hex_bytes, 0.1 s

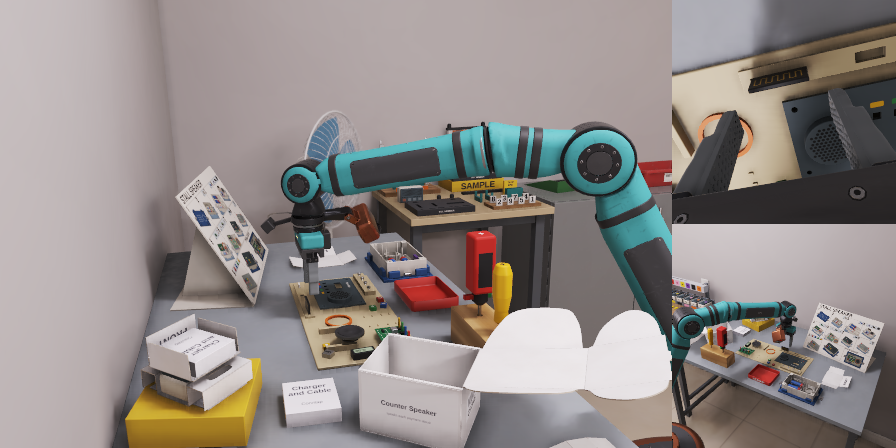R -70 443 1176, 0 100 0, -19 0 98, 64. Camera 515, -1 26 97, 100 4 0

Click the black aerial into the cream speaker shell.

8008008008008008006BD
